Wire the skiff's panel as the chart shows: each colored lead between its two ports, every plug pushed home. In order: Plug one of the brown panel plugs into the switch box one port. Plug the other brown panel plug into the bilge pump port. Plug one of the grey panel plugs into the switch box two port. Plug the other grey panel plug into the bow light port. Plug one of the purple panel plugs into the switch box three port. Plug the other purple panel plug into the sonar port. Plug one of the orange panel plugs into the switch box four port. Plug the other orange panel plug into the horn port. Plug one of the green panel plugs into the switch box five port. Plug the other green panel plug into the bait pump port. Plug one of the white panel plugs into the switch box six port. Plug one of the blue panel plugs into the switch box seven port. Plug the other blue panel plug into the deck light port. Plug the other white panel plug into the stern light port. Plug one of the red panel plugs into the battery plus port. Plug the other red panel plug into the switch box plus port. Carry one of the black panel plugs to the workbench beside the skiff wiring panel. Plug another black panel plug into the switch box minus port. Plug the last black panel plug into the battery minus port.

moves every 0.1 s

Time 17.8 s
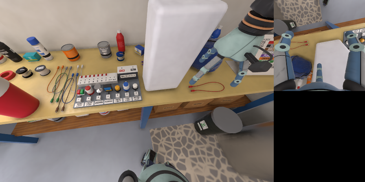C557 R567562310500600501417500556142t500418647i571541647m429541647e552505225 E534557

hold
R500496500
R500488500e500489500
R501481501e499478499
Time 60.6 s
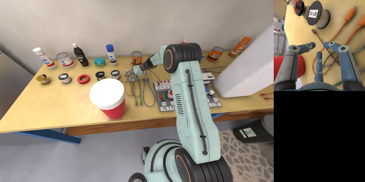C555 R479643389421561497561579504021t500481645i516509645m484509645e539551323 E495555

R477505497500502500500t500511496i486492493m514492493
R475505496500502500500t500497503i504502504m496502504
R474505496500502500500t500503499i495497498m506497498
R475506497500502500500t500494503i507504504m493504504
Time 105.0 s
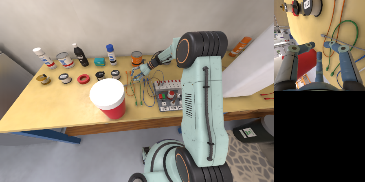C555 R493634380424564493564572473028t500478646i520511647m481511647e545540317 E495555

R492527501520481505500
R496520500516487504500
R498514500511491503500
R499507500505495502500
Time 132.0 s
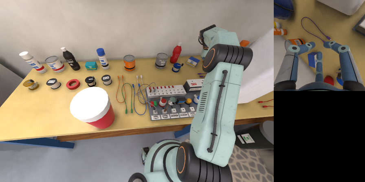C555 R643614402557582503418557496028t500478647i519511646m481511647e577551320 E495555

R501541500
R501549500
R500547500501501500500
R500536500
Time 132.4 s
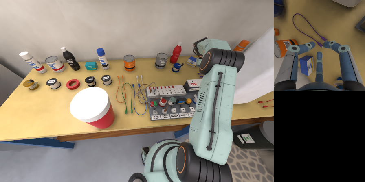C555 R643634402557582503418557497028t500478647i519511646m481511647e578557323 E495555

R500522500
R500510500
hold
hold
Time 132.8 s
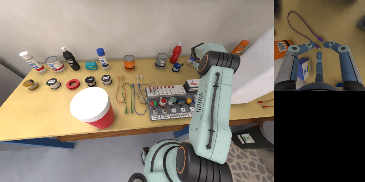C555 R643640402557582503418557497028t500478647i519511646m481511647e579559324 E495555

hold
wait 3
R504503500
R508507500500499500500
R513512500500498500500
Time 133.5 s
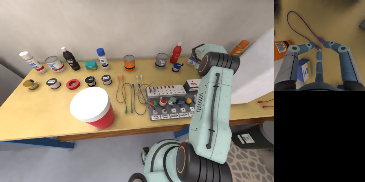C555 R646642402557582504418557496028t500478647i519511646m481511647e580560324 E495555

R517515501
R518517501500499500500
R516519501500498499500
R510518501
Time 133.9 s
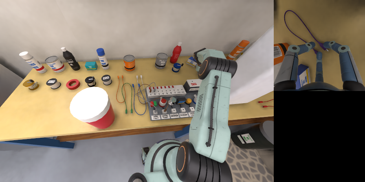C555 R653649403557582504419558494028t500478647i519511646m481511647e584567325 E495555

R505516501
R502513500500500500500
R500509500
R500506500
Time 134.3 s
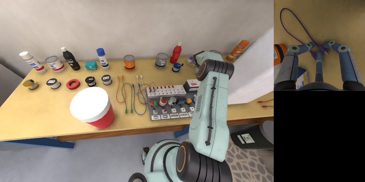C555 R654654403558582505419558494027t500478647i519509646m481509646e585571326 E495555

R500506500
Ri500502501
Ri500504501m499504501
hold
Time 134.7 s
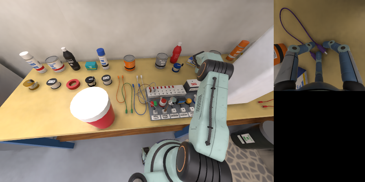C555 R653654403558582505419558494026t500478647i519508645m481508645e585571326 E495555

Ri500505502m499505502
Ri491498501m509497501
Ri487495497m514494496
Rm513495495
Ri496500499m505500498
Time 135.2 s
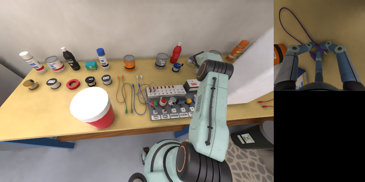C555 R653655403558582505419558494016t500478647i513504645m488504645e585571326 E495555

Ri497504500m504503499
hold
Ri498505501
hold
hold
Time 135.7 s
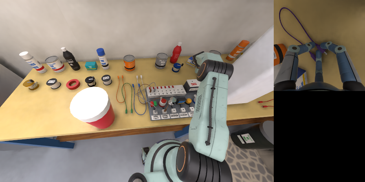C555 R654654403558582505419558494016t500478647i513504645m488505645e585571326 E495555

hold
Ri483493490m517493490
hold
Ri483494490m516493490
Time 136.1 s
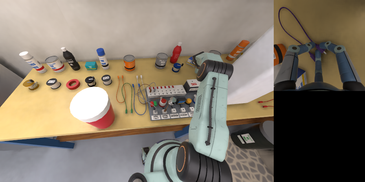C555 R654655403558582505419558494014t500478647i513501644m489501644e585572326 E495555

Ri484498492m515497492
Rm515499492
hold
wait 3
R500499500
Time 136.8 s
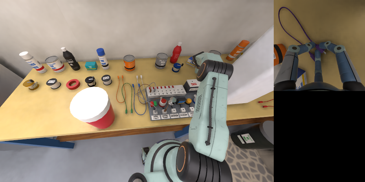C555 R654655403558582505419558494014t500478647i512501644m488501643e585572326 E495555

R500497500
R500493499
R499489499
R495485499
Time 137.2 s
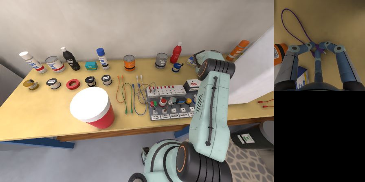C555 R653651403558582505419558494014t500478647i512501644m488501643e585570326 E495555

R488483499
R477483498500501500500
R467485497
R459488496500501500500
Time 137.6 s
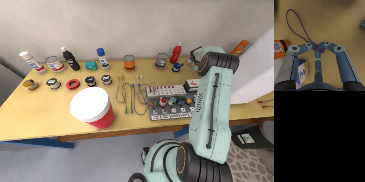C555 R642644402558581505419558495014t500478647i512501644m489501643e579561324 E495555

R455492495500502501500
R453494495499502501500
R452495496
R452496495499501500500
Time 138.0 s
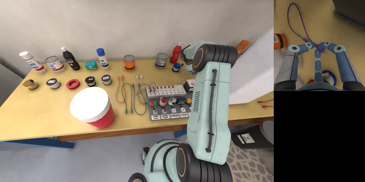C555 R621642400558582503418558496014t500478647i512501644m489501643e569552323 E495555

R452497495500502500500
R452498496
R452499495499502501500
R452499495
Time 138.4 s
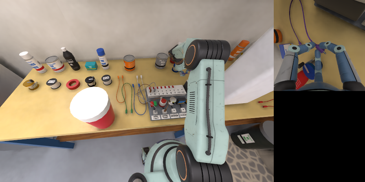C555 R600641398557582502418557498014t500478647i512501644m489501643e558547321 E495555

R451500495500501500500
R452501496500502500500
R452503495
R453505496
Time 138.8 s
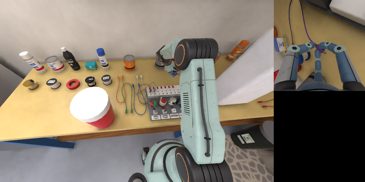C555 R579642396558582501418558500014t500478647i512501644m489501643e548546321 E495555

R453506496500501500500
R454510496500502500500
R458514496
R466518496499501501500
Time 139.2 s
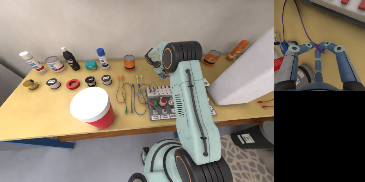C555 R560647394558582500418558501014t500478647i512501644m489501643e538548322 E495555

R475519497500501501500
R485518499
R493514500
R498508500
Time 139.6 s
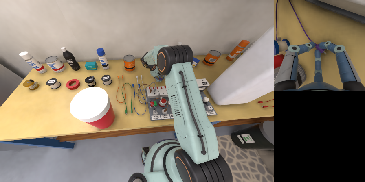C555 R554654393557582499418557502014t500478647i512501644m489501643e534553323 E495555

R500504500
hold
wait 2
Ri492499497m508499497
Ri499500500m501500500
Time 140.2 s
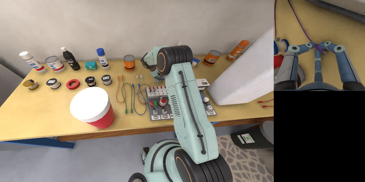C555 R554654393557582499418557502015t500478647i513501644m488501644e534554324 E495555

Rt500498500i502501500m498501500
Rt500499500
R500498500
R500494500t500501500
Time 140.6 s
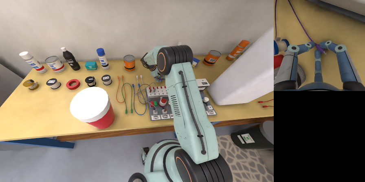C555 R554654393557582499418557502018t500477647i515502644m486502644e534553324 E495555

R500489500
R500485500i503504501m497504501
R500482500499495499500i504506502m496506502
R500480500499489499500i504507502m496507503
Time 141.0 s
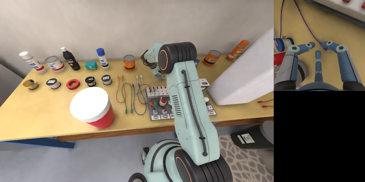C555 R554647394558582502418558497022t500478647i517505645m484506645e534550321 E495555

R500481499500482499500i503506501m497506502
R501482499500475498500
R501482498499469497500
R502482498499467498500i500501501
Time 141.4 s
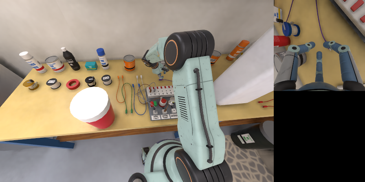C555 R554639394555580524428560466027t500478647i519510646m482510646e535537313 E495555

R503482498500466498500
R504481498500466498500m499501500
R505481498500466498500
R506481499501467499500
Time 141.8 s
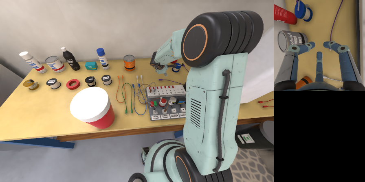C555 R556630394539578549456562435028t500478647i519510647m481511646e541524301 E495555

R508480499504471504500
R511478498506475510500
R516480498508479516500
R520484499510482520500
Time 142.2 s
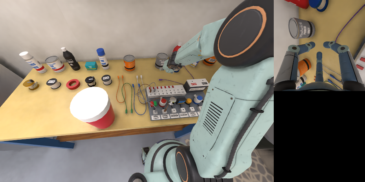C555 R560622394505575566471564429028t500478647i519510647m481511646e551516290 E495555

R522492500508481518500
R522501501507478513500
R520510501506473506500
R517515501506469501500
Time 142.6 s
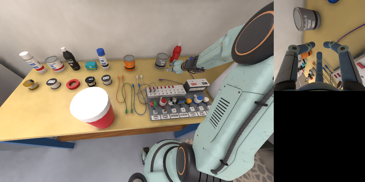C555 R568623393470567567489568427028t500478647i519510647m481511646e563518292 E495555

R513518502507467499500
R510519502507467498500
R508519502508467498500
R506519502508467498500
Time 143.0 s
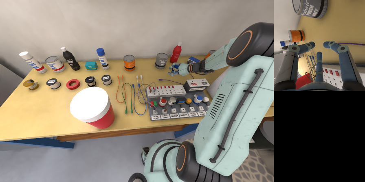C555 R571631394442563552526575439028t500478647i519510647m481511646e576530303 E495555

R504519502508467498500
R503518502509467498500
R503518502509467498500
R503517502508468498500
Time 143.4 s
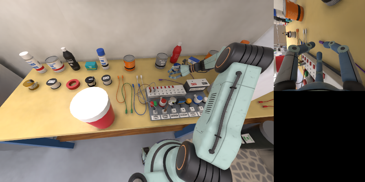C555 R572639393424561525553579469028t500478647i519510647m481511646e585547314 E495555

R501515502508471498500
R500513502507475498500
R500509501505481498500
R500506501503489499500
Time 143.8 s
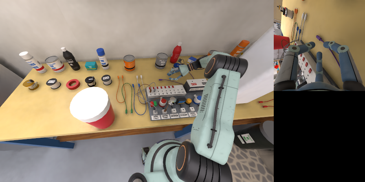C555 R572643393422562504562579496028t500478647i519510647m481511646e587562322 E495555

R500502501502495500500
hold
R500500500
hold
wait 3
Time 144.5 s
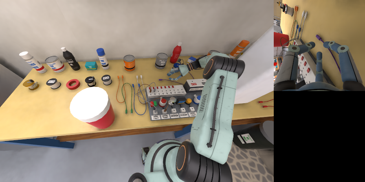C555 R572644393421562503562579499028t500478647i519510647m481511646e587565323 E495555

R495502500500499500500
R490504500
R484507501500498500500
R479508501500498500500
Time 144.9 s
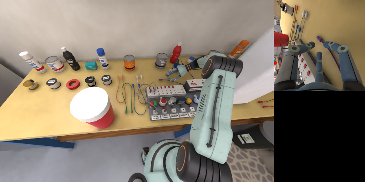C555 R568646394421562501562579500028t500478647i519510647m481511646e585565324 E495555

R478511501500498500500
R481513501500498500500
R487515500
R494515500
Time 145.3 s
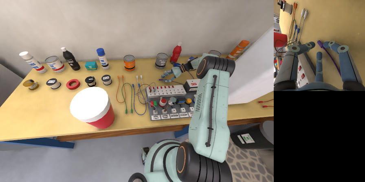C555 R560651394421562499562579501028t500478647i519510647m481511646e582567326 E495555

R498512500
R499509500
R499507500i501502500m500501501
R499507500
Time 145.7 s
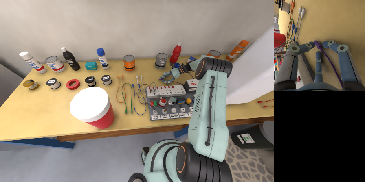C555 R560654394421562500562579501025t500478647i519507646m481507645e581569327 E495555

Ri501506501m500505502
Rm499506503
Ri502508502m498507503
Rm498508503
Rt500505500i490500501m510500501
Ri485497495m518495491
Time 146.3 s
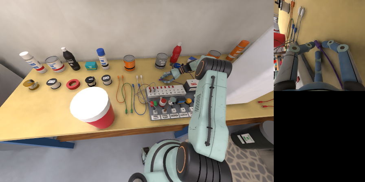C555 R560655394421562500562579502023t500479647i518505645m482505646e582569327 E495555

hold
Ri494500498m509497494
Ri493501498m509498495
Rm511498494
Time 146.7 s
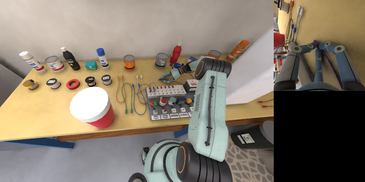C555 R559656394421562500562579501007t500482647i510502643m493501641e582569327 E495555

Rm511498494
hold
hold
hold
Rt500502500i483495489m516494488
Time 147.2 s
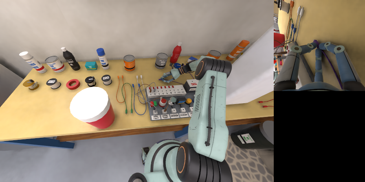C555 R559656394421562500562579501007t500483647i510502643m494500641e582569327 E495555

hold
hold
Rt500503499m515496489
Rt500505498
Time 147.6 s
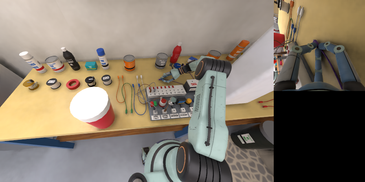C555 R559656394421562499562579501006t500483647i510500643m494499640e582569327 E495555

Rt500507498
Rt500508497
hold
Rt500501499
hold
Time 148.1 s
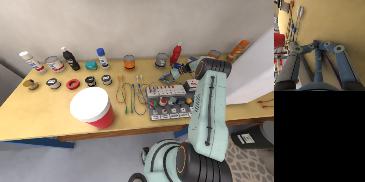C555 R559656394421562499562579501005t500484647i510501643m494500640e582569327 E495555

hold
Rt500503498
R500499500t500505498
R500496500t500506498
R500493500
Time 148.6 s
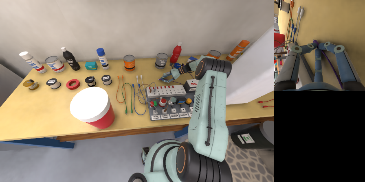C555 R559655394421562499562579501006t500484647i510500643m494499640e581569327 E495555

R500488499
R500483498501500499500
R500474497502501498500
R500466496502502498500t500501500
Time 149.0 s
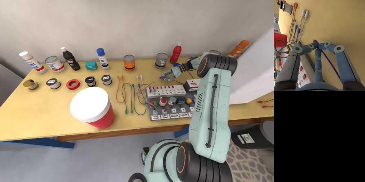C555 R559647393422563501563578502005t500484647i510501643m494500640e580562324 E495555

R500458494503503497500
R500452493505504496500t500502499
R499445492507505494500t500504499
R499440491508505493500t500505498
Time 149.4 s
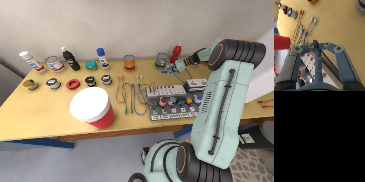C555 R559627391427567511568573504006t500484647i510500643m494499640e576542314 E495555

R499436490509506492500t500506497
R500434489511508491500
R500434489512508491500
R499434489513508491500
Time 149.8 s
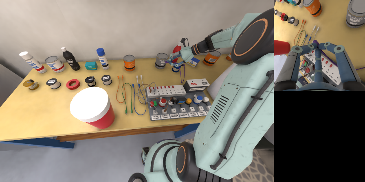C555 R560598387438573530577563507005t500484646i510500643m494500640e568520293 E495555

R499434489514508491500
R499435489515508491500
R499435489516508491500
R499434489517508492500
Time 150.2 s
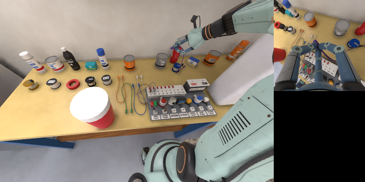C555 R560569382453570554586550509005t500485646i510500643m494500640e558508269 E495555

R499434489517508492500
R499435490517508493500
R499435490518508494500
R499436489518508494500
